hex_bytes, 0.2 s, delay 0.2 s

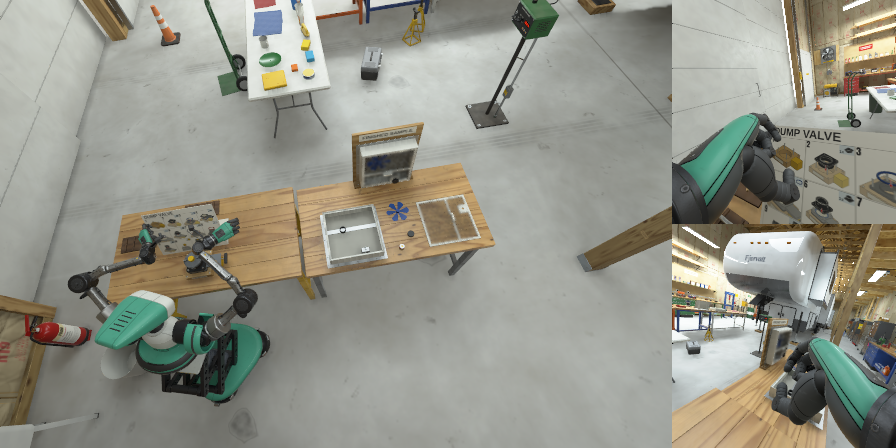R -599 1334 687, 24 73 64, 79 -53 30, 8, tips 18 31 106, 18 64 108, 6 44 74, -9 41 66, -21 39 60. L -1120 1486 737, 3 72 69, 70 48 -53, 29, tips 16 -17 107, 16 -78 108, 6 -43 74, -10 -40 66, -22 -39 60. Base. Camera 1757, -6 89 45, 100 7 0

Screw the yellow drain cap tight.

done
